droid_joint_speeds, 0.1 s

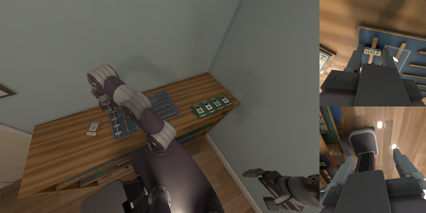R joints -3 -9 21 128 0 40 3, 302 -174 193, 0 0 -100, 0 -100 0, 94. L joints 112 48 11 86 0 35 -29, -113 614 31, 0 0 -100, 99 -12 0, 46. Torso joints 732. Base. Head 59 56. Camera -24 63 735, 29 47 -83, 85 -52 0

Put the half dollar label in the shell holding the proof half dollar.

[0.00, 0.00, 0.00, 0.00, 0.00, 0.00, 0.00, 0.00, -0.01, 0.02, -0.01, -0.02, 0.00, 0.03, 0.01, 0.60, 0.000, 0.000, 0.000, 0.00, 0.00, 0.00]
